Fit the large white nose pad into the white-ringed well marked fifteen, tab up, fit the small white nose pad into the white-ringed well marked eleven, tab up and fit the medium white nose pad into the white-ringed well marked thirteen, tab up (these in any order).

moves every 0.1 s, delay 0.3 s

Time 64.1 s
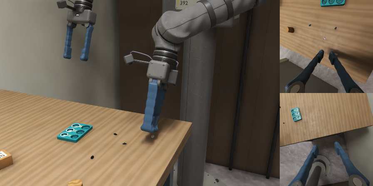C520 R443554500484594470411500546060e424489598 L507583414480595477534529590019e592493458

L500502507
hold
hold
hold
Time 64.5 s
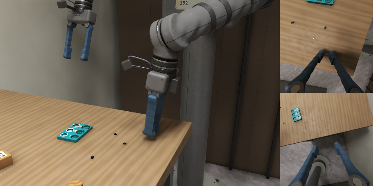C520 R443554500484594470411500546060e424489598 L508586419484599505538502593019e584498462

L500500500
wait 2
L500500499500494500500
L500500499500486500500
L500500499500474500500
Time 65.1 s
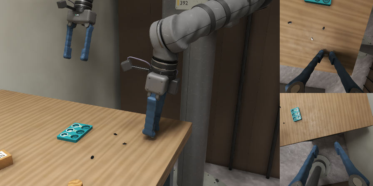C520 R443554500484594470411500546060e424489598 L508586420484599506538500593019e584498462

L500501498500463500500
L501501498500456500500
L501501498500452500500
L501501498500451501500
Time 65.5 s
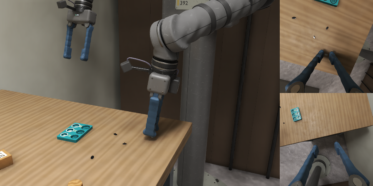C520 R443554500484594470411500546060e424489598 L508586419483599503516500599019e586497461

L501501498500450501500
L501501498500451500500
L501500498500450500500
L500500498500450500500
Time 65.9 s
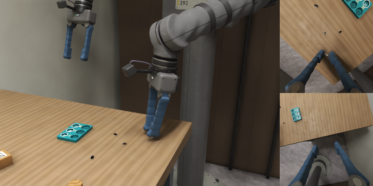C520 R443554500484594470411500546060e424489598 L508587418484599494463500593019e589496459

L501500498500451500500
L501501499500458500500
L501501499500465500500
L501500499500475500500
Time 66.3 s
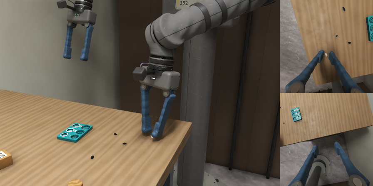C520 R443554500484594470411500546060e424489598 L509587418490599487420500561019e587495460

L500500500500483500500
hold
hold
L500500500500498500500
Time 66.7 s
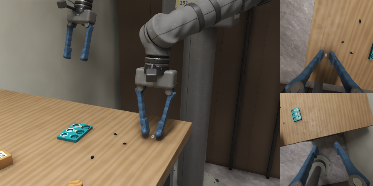C520 R443554500484594470411500546060e424489598 L509587417494599484405500532019e584495461

hold
hold
hold
L500502500500500500492
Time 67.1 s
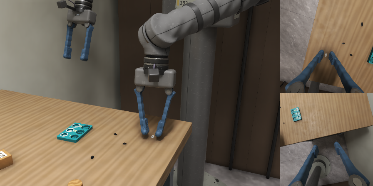C520 R443554500484594470411500546060e424489598 L509587417495599484404500528019e584495461

L500504500
L500506500
L500506500
L500506500
L500506500
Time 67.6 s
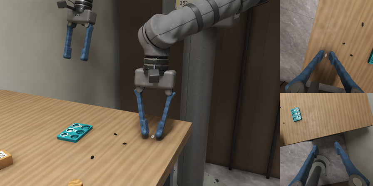C520 R443554500484594470411500546060e424489598 L509588418495599484404500528017e583495462

hold
L500503500
hold
hold
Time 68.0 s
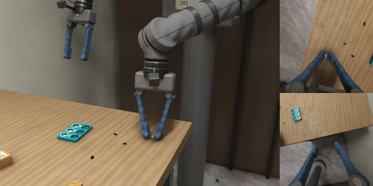C520 R443554500484594470411500546060e424489598 L509589417495599484404500528011e583496462

L500504500
L500506500500500500494
L500505500500500500494
L500505500500500500494
hold
L499504500500500500494
L500503500
L499502501
